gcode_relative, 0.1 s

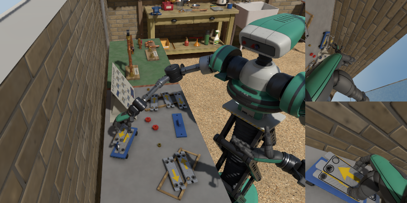R 578 -421 119, 1 -2 -100, 65 -76 2, 51, tips 15 13 125, 23 79 125, 6 79 126, -10 42 56, -22 41 52. L 394 209 448, 8 -64 77, -62 57 54, 96, tips 15 12 123, 21 -106 124, 4 -106 125, -13 -107 122, -28 -104 102. Base. Camera 1022 481 1028, -48 -66 -58, -80 60 -2

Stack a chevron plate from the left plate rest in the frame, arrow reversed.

T1 G91 G1 X0.2 Y0.3 Z-0.9 A0.1 B-0.1 C-0.1 S36.5
